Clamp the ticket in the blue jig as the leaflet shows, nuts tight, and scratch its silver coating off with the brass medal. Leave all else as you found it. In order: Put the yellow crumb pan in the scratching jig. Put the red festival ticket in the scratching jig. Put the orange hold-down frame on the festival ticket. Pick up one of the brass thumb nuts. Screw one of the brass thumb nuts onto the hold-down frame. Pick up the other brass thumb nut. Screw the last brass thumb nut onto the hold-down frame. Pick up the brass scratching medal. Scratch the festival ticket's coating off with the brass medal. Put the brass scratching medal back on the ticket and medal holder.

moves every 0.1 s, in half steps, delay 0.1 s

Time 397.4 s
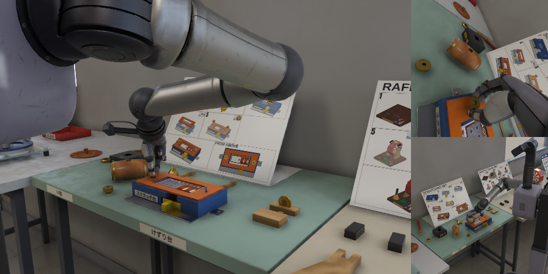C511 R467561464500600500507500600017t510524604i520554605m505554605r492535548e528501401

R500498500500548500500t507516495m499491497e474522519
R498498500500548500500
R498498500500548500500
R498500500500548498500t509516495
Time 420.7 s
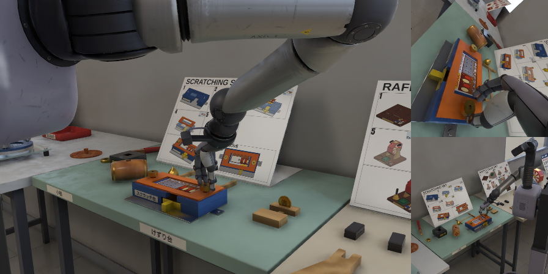C511 R498561441500600499465501594031t504513605i519557605m505557605r492534555e545480367

R484496458t511511499
R520498466t504506499
R540500482t500501500
R542500499
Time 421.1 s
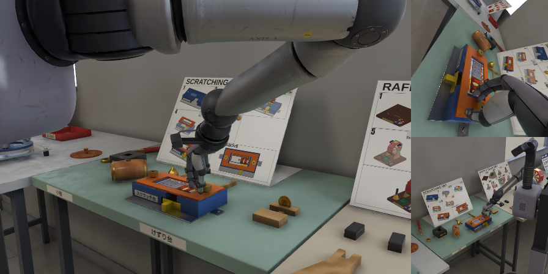C511 R496561434499600500465500594024t514522604i520558605m505559606r492534555e545482362

R541502508
R536502516m499491498
R521502532i499497500m499490498
R497500546t500499500i498493499m499492497
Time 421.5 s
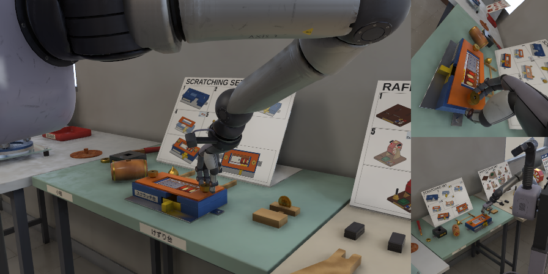C511 R502561436499600500465500594028t513521604i522564606m505560606r492534555e545481359

R466500537i498492499m500499499
R442498514i499498499m500502500
R442498482t501501500i500501500m500503501
R454498461t507507500m500502501
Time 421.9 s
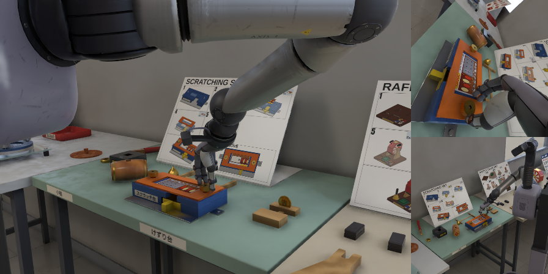C511 R498561441500600499465501594032t505512604i520557605m505557604r492534555e545480367

R486498458t509511500
R520498464t503505500
R538500480t500501500
R540498498
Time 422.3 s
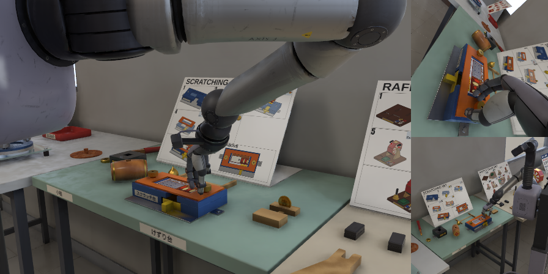C511 R496561434499600500465500594025t514521604i520558605m505560606r492534555e545482362

R543500511t499499500
R540502518m498491498
R525502533m499489498e499500526
R503502549i497495500m500490498
